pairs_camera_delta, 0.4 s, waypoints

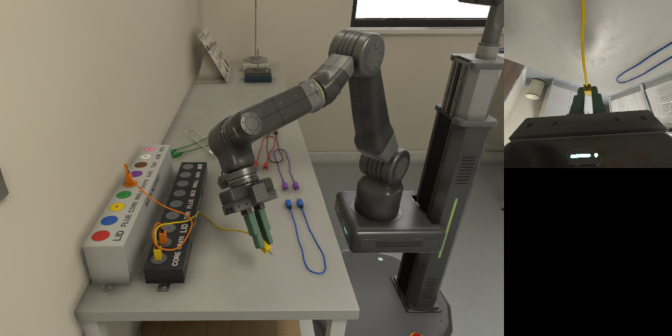R 23 149 762, 31 95 -6, 77 -22 59, 13. Base. Camera 567, 0 -89 -46

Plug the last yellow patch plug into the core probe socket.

position x=-72 y=-41 z=+9 rotation rx=+11.0 ry=-18.5 rz=+12.9 grip=-13 | base forward=+0 left=+0 turn_left=+0.0
